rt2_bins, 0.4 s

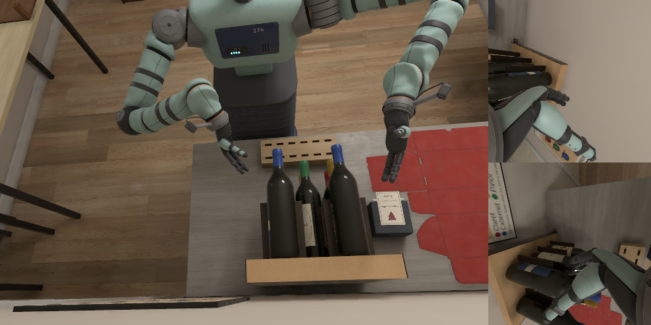R 481 -26 398, 75 66 -9, 2 -16 -99, 81, tips 13 -10 103, 18 90 104, 3 90 105. L 560 288 559, 71 -46 53, -60 0 80, 81, tips 12 11 103, 18 -89 104, 3 -89 106. Base. Camera 799 60 1140, -39 -10 -91, 2 99 -12

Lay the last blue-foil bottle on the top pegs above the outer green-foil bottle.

1 128 128 128 128 128 128 0 128 128 128 128 128 128 128 128 128 128 128 128 128 128 128 0 128 128 128 128 128 128 128 128 128 128 128 128
